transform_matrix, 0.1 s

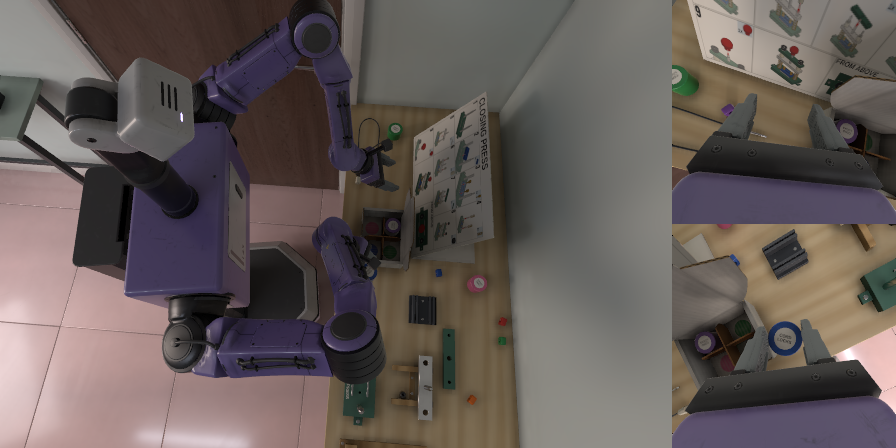R 423 -74 120, 47 -25 -85, -45 -89 1, 46. L 516 213 107, 70 0 -72, 1 -100 0, 72. Base. Camera 315 -288 1177, 2 32 -95, 100 -7 0
right matrix: 0.757 -0.452 0.471 0.423 -0.380 -0.892 -0.246 -0.074 0.531 0.007 -0.847 0.120; gripper: 0.046
left matrix: 0.718 0.008 0.696 0.516 0.008 -1.000 0.004 0.213 0.696 0.002 -0.718 0.107; gripper: 0.072
base: 0.000 0.000 0.000

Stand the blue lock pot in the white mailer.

right matrix: 0.814 -0.282 0.508 0.440 -0.240 -0.959 -0.149 -0.025 0.529 -0.001 -0.849 0.123; gripper: 0.043
left matrix: 0.733 0.087 0.675 0.534 0.063 -0.996 0.059 0.276 0.677 0.000 -0.736 0.103
